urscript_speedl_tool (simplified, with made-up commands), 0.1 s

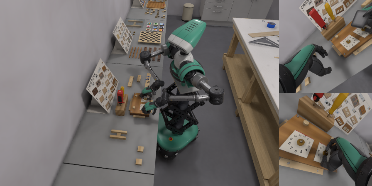R 60 1249 1269, -1 100 0, -96 -1 27, 10, tips 18 30 106, 18 65 108, 6 45 63, -10 43 56, -22 42 51. L 81 1162 1034, 0 100 0, 97 0 -25, 44, tips 15 -17 124, 24 -77 125, 7 -77 125, -10 -40 66, -21 -39 59. Base. Camera 2155, 0 68 73, 100 -1 0

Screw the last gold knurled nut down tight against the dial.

right: speedl(in_tool([-0.003, 0.004, 0.003, -0.01, -0.01, -2.17]), a=5)
right: rq_move(219)
right: set_thumb([-0.010, -0.010, 0.002])
right: set_index([-0.009, 0.003, -0.002])
right: set_middle([0.000, 0.000, 0.000])
right: set_ring([0.000, 0.000, 0.000])
right: set_little([0.000, 0.000, 0.000])
left: speedl(in_tool([0.000, 0.000, 0.000, 0.00, 0.00, 0.00]), a=5)
left: rq_move(137)
left: set_thumb([0.000, 0.000, 0.000])
left: set_index([0.000, 0.000, 0.000])
left: set_middle([0.000, 0.000, 0.000])
left: set_ring([0.000, 0.000, 0.000])
left: set_little([0.000, 0.000, 0.000])
set_base([0.000, 0.000, 0.00])
